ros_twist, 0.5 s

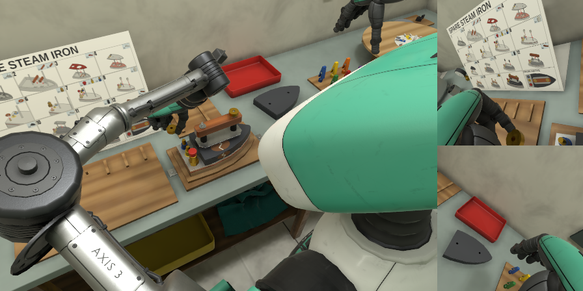R 381 -415 303, 0 0 -100, 98 -20 0, 96, tips 15 -12 123, 21 106 124, 4 106 125, -13 107 122, -28 104 102. L 541 23 159, 5 2 -100, -87 -50 -5, 9, tips 15 -29 124, 15 -63 125, 7 -45 63, -10 -43 56, -22 -41 51. Base. Camera 73 240 655, 53 -40 -75, -63 -78 -2

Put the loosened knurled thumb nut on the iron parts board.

right_twist: {linear: {x: 0.000, y: 0.000, z: 0.000}, angular: {x: 0.00, y: 0.00, z: 0.00}}
right_gripper: {position: 0.096}
right_thumb: {thumb_x: 0.000, thumb_y: 0.000, thumb_z: 0.000}
right_index: {index_x: 0.000, index_y: 0.000, index_z: 0.000}
right_middle: {middle_x: 0.000, middle_y: 0.000, middle_z: 0.000}
right_ring: {ring_x: 0.000, ring_y: 0.000, ring_z: 0.000}
right_little: {little_x: 0.000, little_y: 0.000, little_z: 0.000}
left_twist: {linear: {x: 0.032, y: 0.113, z: -0.136}, angular: {x: 0.00, y: -0.02, z: -1.16}}
left_gripper: {position: 0.000}
left_thumb: {thumb_x: 0.000, thumb_y: 0.000, thumb_z: 0.000}
left_index: {index_x: 0.000, index_y: 0.000, index_z: 0.000}
left_middle: {middle_x: 0.000, middle_y: 0.000, middle_z: 0.000}
left_ring: {ring_x: 0.000, ring_y: 0.000, ring_z: 0.000}
left_little: {little_x: 0.000, little_y: 0.000, little_z: 0.000}
cmd_vel: {linear: {x: 0.000, y: 0.000}, angular: {z: 0.000}}
